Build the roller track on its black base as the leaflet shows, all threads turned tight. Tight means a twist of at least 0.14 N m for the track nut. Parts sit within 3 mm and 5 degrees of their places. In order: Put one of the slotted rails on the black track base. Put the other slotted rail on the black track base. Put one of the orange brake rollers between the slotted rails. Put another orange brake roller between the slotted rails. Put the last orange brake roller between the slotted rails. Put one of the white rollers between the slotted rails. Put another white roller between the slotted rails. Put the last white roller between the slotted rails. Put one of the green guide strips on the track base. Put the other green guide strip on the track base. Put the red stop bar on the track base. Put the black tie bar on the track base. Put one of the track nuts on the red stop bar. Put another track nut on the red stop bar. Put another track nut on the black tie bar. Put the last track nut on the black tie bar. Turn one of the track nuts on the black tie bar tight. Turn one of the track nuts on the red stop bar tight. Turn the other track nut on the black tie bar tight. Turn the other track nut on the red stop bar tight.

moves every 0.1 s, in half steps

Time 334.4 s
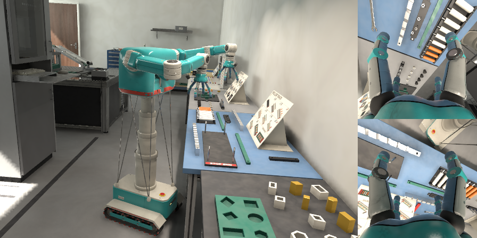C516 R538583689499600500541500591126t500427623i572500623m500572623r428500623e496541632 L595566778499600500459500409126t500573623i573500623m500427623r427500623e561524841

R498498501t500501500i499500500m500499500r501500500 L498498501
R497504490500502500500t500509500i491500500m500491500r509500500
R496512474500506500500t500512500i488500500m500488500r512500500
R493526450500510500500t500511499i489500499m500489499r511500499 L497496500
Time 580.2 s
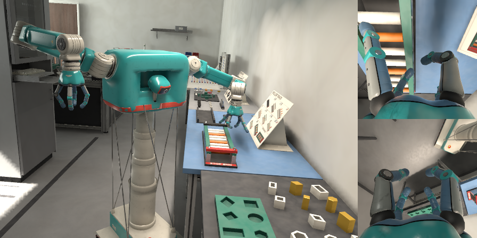C516 R410565505500600501598500518048t500469623i531500623m500531623r469500623e352507546 L583613624499600500572500570023t500518611i592500612m500482611r410500614e593563696

L515510605500482500500
L513510607500482500500
L514510604500480500500
Re502500499 L514510601502480499500e469380562
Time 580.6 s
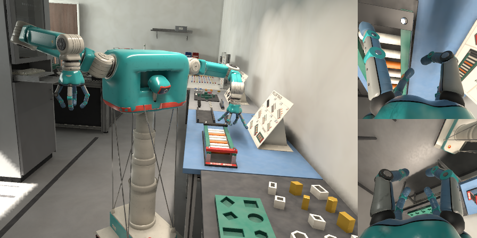C516 R410565505500600501598500518048t500469623i531500623m500531623r469500623e352507546 L586616647499600500561501579023t500518611i592500612m500482611r410500614e587546717

L514508597502482499500e476346525
L512506591500484500500
L511506586500486500500e487332435
L514508591500484500500e487372428
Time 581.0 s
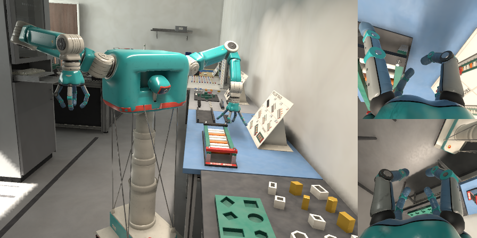C516 R410565505500600501598500518048t500469623i531500623m500531623r469500623e352507546 L588619666499600501551500586023t500518611i592500612m500482611r410500614e583511714

L519508600500480500500e484416445
L518508603499476498500
L517508601499472498500
L518508599499468498500
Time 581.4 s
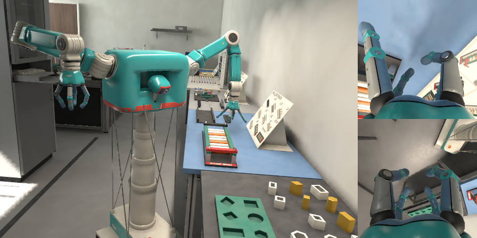C516 R410565505500600501598500518048t500469623i531500623m500531623r469500623e352508546 L592621687499600500535500594023t500518611i592500612m500482611r410500614e580498706

L516510597499464498500
L515510598499464498500
L515510598502464499500
L515510598502462499500
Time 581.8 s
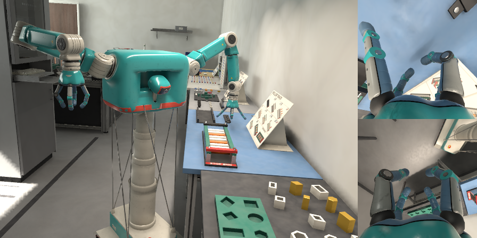C516 R410565505500600501598500518048t500469623i531500623m500531623r469500623e352508546 L595624708500600499509501600023t500518611i592500612m500482611r410500614e577500713

L513510599500462500500
L512510601500464500500
L510512599500464500500
L510512595500464500500
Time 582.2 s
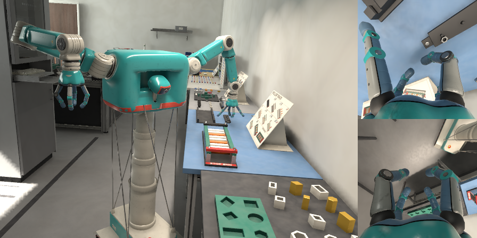C516 R410565505500600501598500518048t500469623i531500623m500531623r469500623e352508546 L599627728500600498482502598023t500518611i592500612m500482611r410500614e574505722

L510512589500466500500
L507514567500476500500
L504518539500486500500
L501514519500492500500
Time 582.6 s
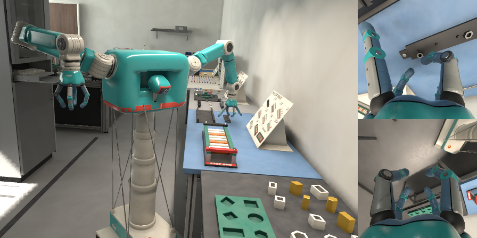C516 R410565505500600501598500518048t500469623i531500623m500531623r469500623e352508546 L601631742501600497464503593023t500518611i592500612m500482611r410500614e575511724

hold
hold
hold
hold
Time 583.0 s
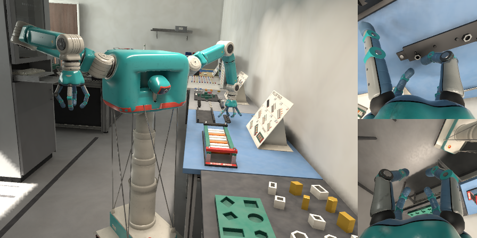C516 R410565505500600501598500518048t500469623i531500623m500531623r469500623e352508546 L601631743501600497462503593023t500518611i592500612m500482611r410500614e576512724

hold
hold
L497500500
hold
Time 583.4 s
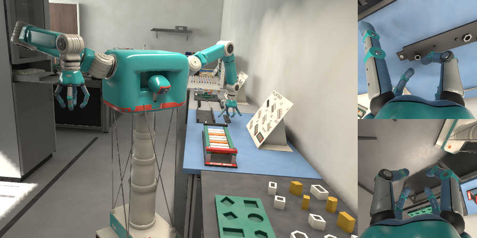C516 R410565505500600501598500518048t500469623i531500623m500531623r469500623e352508546 L601631743501600497462503593023t500518611i592500612m500482611r410500614e576512724

hold
hold
L500510500500502500500
L501522502501504502500
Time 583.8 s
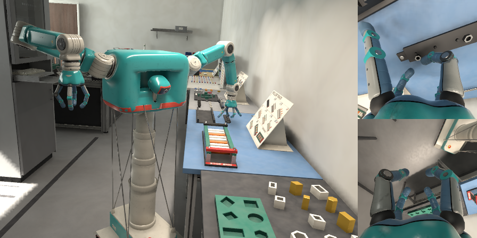C516 R410565505500600501598500518048t500469623i531500623m500531623r469500623e352508546 L601633743501600497463503593023t500518611i592500612m500482611r410500614e577513724

L501524502
L498520501
L498514501
L500512500
